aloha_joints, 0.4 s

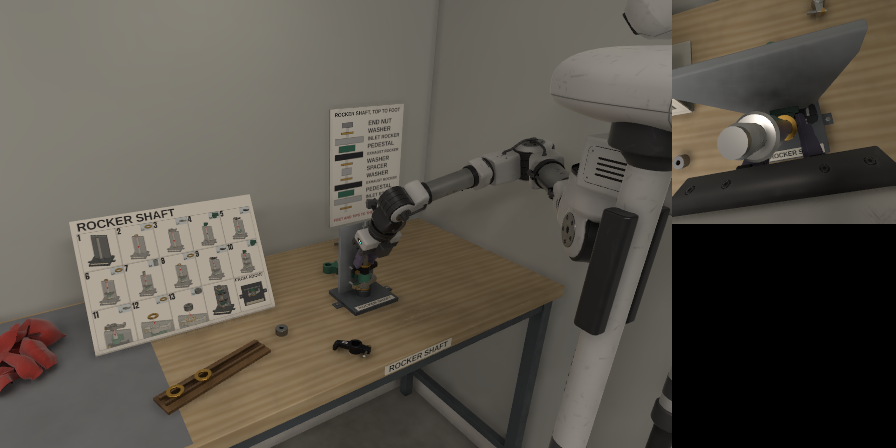R joints 35 97 -101 122 -121 74 88, 726 179 110, 50 5 -86, 10 -99 0, 32. Torso joints 688. Base. Camera -204 735 654, 83 -42 -38, -45 -89 1
[0.617, 1.684, -1.762, 2.123, -2.116, 1.291, 1.528, 0.29, 0.688, 0.000, 0.000, 0.000]

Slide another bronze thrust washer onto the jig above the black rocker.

[0.620, 1.684, -1.757, 2.119, -2.106, 1.287, 1.522, 0.40, 0.688, 0.000, 0.000, 0.000]
